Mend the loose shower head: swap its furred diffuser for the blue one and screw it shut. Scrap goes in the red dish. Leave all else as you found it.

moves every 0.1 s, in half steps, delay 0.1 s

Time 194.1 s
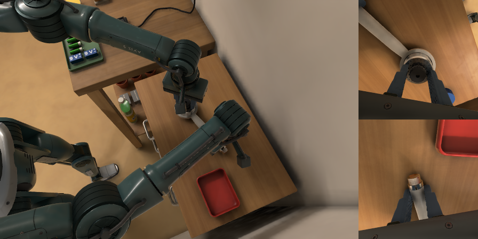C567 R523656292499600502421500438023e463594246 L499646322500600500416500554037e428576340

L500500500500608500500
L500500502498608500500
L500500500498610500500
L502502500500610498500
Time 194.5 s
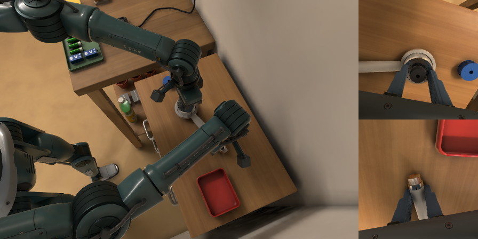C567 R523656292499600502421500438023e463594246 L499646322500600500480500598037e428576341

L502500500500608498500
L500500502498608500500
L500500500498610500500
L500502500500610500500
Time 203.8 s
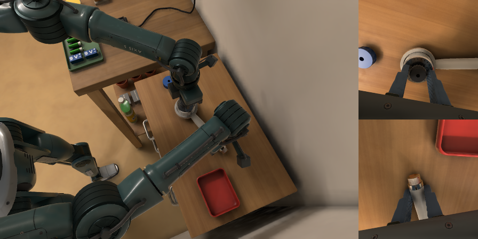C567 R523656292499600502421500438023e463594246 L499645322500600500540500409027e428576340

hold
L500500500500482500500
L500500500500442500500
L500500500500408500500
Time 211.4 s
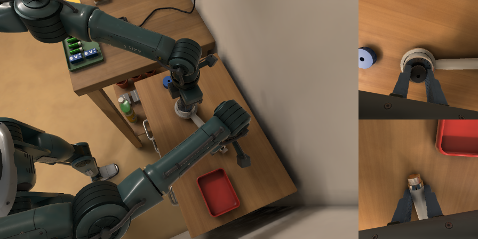C567 R523656292499600502422500438023e463594246 L499645322500600500545500411026e428576340

L500500500500408500500
L500500500500394500500
L500500500502390502500
L500500500502390502500
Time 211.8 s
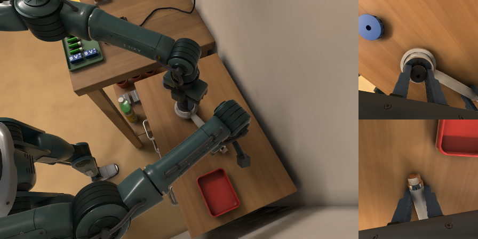C567 R523656292499600502421500438023e463594246 L499645322500600499593500463026e428576340

L500500500502392500500
L500500500502392500500
L500500500500390502500
L500500500500390502500
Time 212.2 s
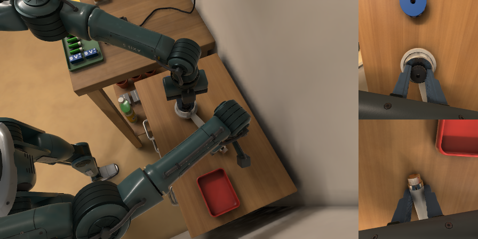C567 R523656292499600502421500438023e463594247 L499645322501600500591500540026e428576341

L500500500502390500500
L500500500502390500500
L500500500500390502500
L500500500500392502500
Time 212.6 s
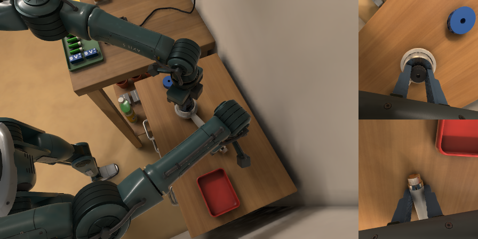C567 R523656292499600502421500438023e463594247 L499645322501600500535500594026e428576341

L498500500502390502500
L498500500502390500500
L500500500502392500500
L500500500500392502500
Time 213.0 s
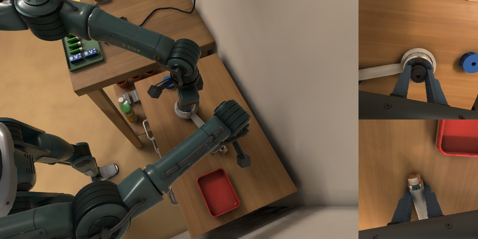C567 R523656292499600502421500438023e463594246 L499645322501600500457500590026e428576341

L500500500500390502500
L498500500502390502500
L498500500502390502500
L498500500502390502500
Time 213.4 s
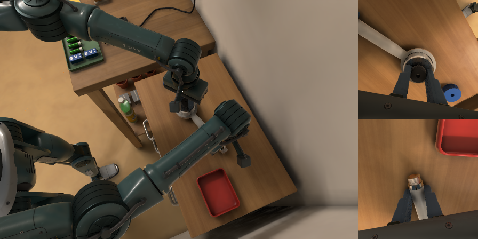C567 R523656292499600502421500438023e463594247 L499645322500600500405500532026e428576341

L500500500502390502500
L500500500500392502500
L498500500500392502500
L498500500500390502500
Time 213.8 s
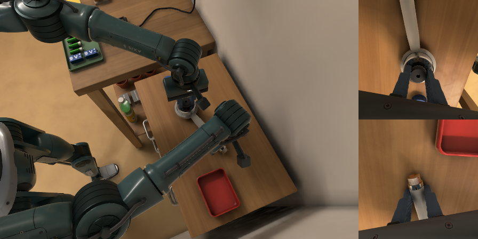C567 R522656292498600502421500438023e463593247 L499645322500600500411500455026e428576340

L498500500500406502500
L500500500500448500500
hold
hold
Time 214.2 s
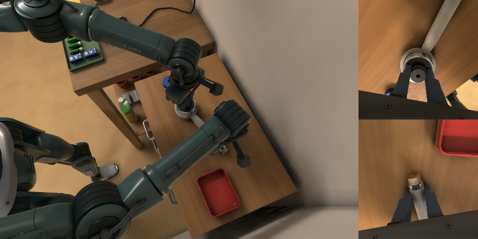C567 R522656292499600502422500438023e463594246 L499645322500600500438500421026e428576341

hold
L500498500
L500494500
L500490500
L500490500
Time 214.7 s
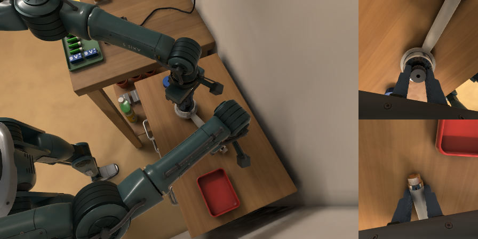C567 R522656292499600502422500438023e463594246 L499644322500600500438500422026e428575341

L500490500
L500492500
L502494500
hold
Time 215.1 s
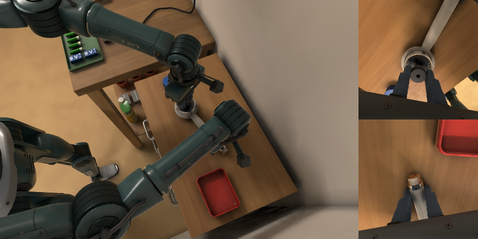C567 R522656292499600502422500438023e463594246 L499642322500600500438500422026e428574342

hold
hold
L496496504500502500500
L488490510500506500500
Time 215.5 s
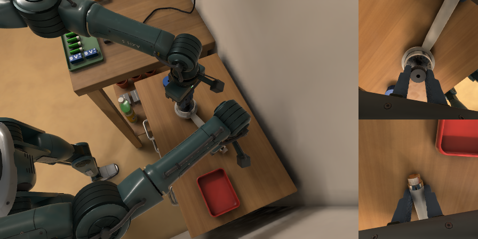C567 R522656292499600502422500438023e463594246 L499642322500600500438500422026e428574343

L472492526500514500500e487502570
L457498539500522500500
L447510547500526500500
L447520545500526502500
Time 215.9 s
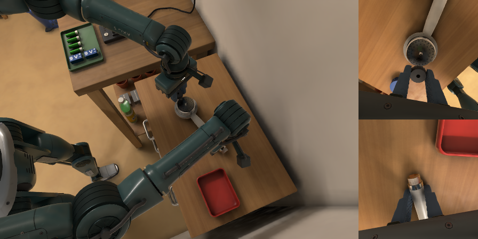C567 R522656292499600502422500438023e463594246 L491641330501600500427501432026e423574360

L464542527500518502500
L486556512
L498556502
L500544500
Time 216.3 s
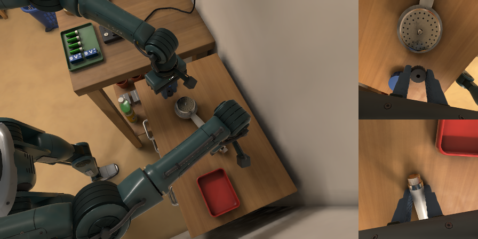C567 R522656292499600502422500438023e463594246 L486651334500600500422500438026e420579365

L500532500
L500520500
L502510500
hold
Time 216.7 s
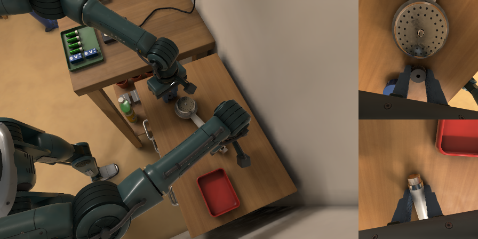C567 R522656292499600502422500438023e463594246 L486656333500600500422500438026e420582363

hold
hold
L500500500500500500540
L500500500500500500540
L500500500500500500540
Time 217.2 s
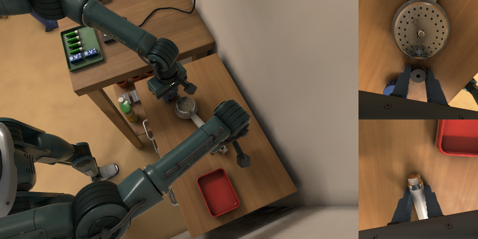C567 R522656292499600502422500438023e463594246 L486656333500600500422500438035e420582363

hold
hold
hold
hold
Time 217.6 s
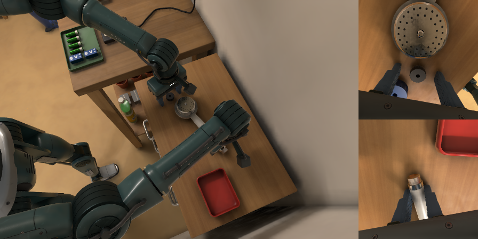C567 R522656292499600502422500438023e463594246 L486656333500600500422500438070e420582363

hold
L500494500
L500484500
L502464500
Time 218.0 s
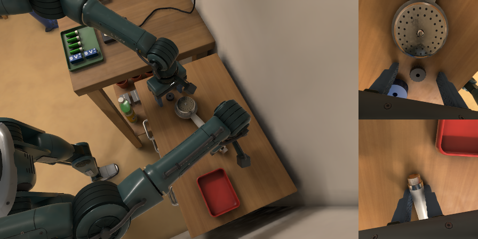C567 R522656292499600502422500438023e463594246 L486655333500600500422500438071e420581364

L502442500
L512432488
L532438471
L549462457
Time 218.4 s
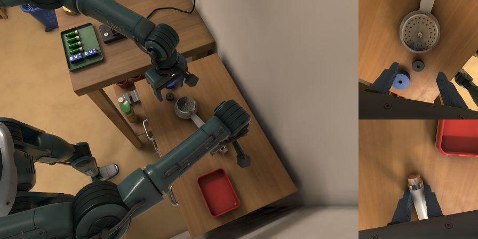C567 R522656292499600502422500438023e463594246 L489642331500600500422500437071e422575362

L555494455
L551516457
L532536471500500500500
L514550488
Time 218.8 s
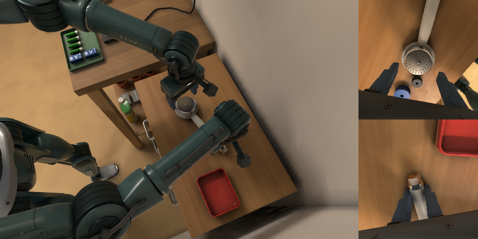C567 R522656292499600502421500438023e463594246 L499643322499600500422500437071e428576342

L502548500
L500532502
L502516500
L502506500
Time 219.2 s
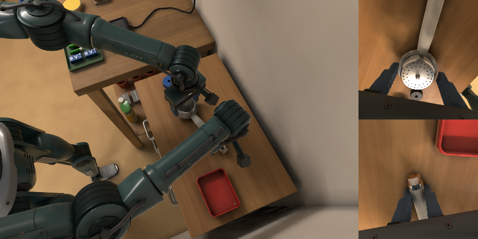C567 R522656292499600502421500438023e463594246 L499651322500600500422500438071e427579337

hold
hold
L500500500500500500480
hold
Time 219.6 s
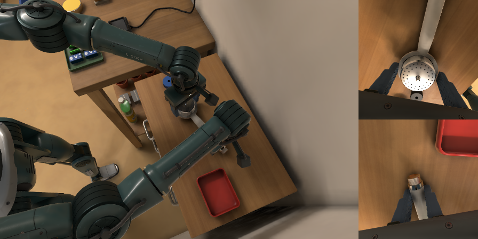C567 R522656292499600502421500438023e463594246 L499651322500600500422500438069e427579337

hold
hold
L500498500
L500490500
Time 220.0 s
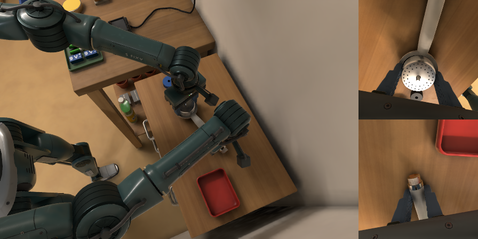C567 R522656292499600502421500438023e463594246 L499651322500600500422500438057e427579337

L502478500500500500492
L502462500
L500450500
L496446490500502500500
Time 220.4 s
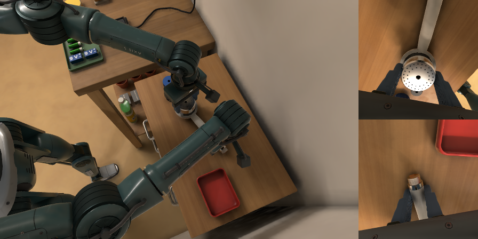C567 R523656292499600502421500438023e464594246 L499643322500600500422500438057e428576341

L490452476500506500500
L479470446500514500500
L467490421498518502500
L463510413498520502500
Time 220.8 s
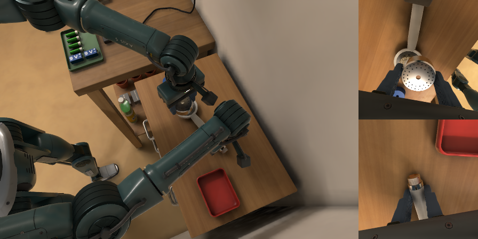C567 R523656292499600502421500438023e464594246 L495637312500600500417500444057e428572344

L467526423500518500500
L479548450500512500500
L490562476500506500500
L498562494
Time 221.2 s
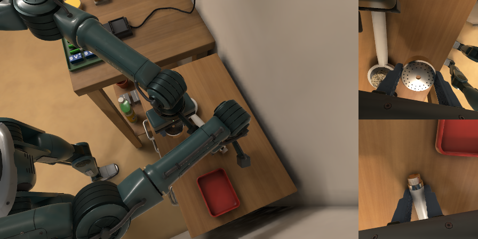C567 R523656292499600502421500438023e464594246 L490646300500600500412500453057e427577340

L500554500
L500540500
L500524500
L500510502
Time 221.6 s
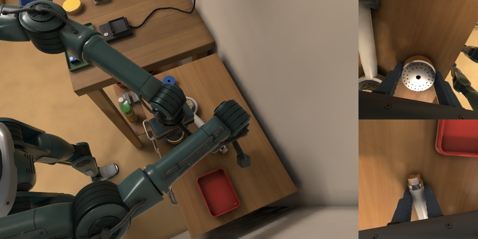C567 R523656292499600502421500438023e463594246 L490654300500600500412500453057e427582337

hold
hold
hold
L500500500500500500514
hold
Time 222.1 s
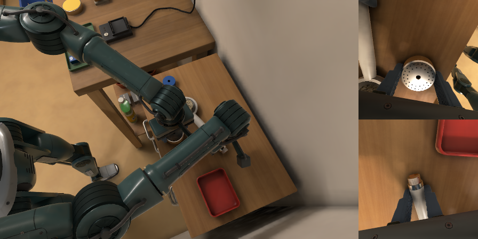C567 R523656292499600502421500438023e463594246 L490655300500600500412500453059e427582337

hold
hold
L502496500
L502484500
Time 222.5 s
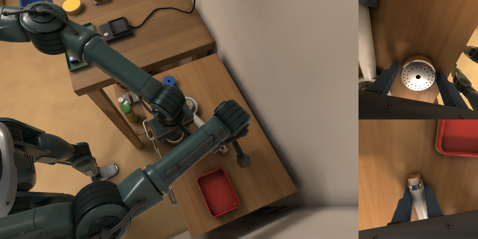C567 R523656292499600502421500438023e463594246 L490655300500600500412500453071e427582337

L500466504
L498444518500498500500
L495444542500496500500
L493464574500492500500
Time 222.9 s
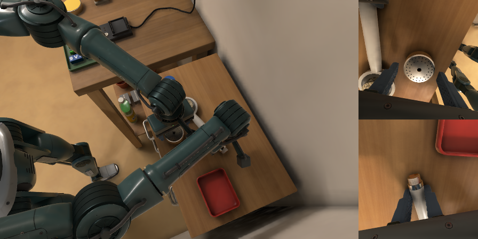C567 R523656292499600502421500438023e463594246 L489646303500600500412500452071e427576345

L488488596500490500500
L486496606500490502500
L486500606500490502500
L488500606500488500500
